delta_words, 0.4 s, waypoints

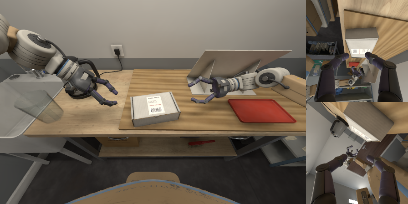R 181 317 343, -98 19 -7, 16 53 -83, 49, tips 0 -33 146, 0 33 147. L -157 293 289, 59 80 11, -19 0 98, 40, tips 0 29 146, 0 -28 146. Base. Head 0 48. Camera 484, 0 75 67, 100 0 0

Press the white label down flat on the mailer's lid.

done
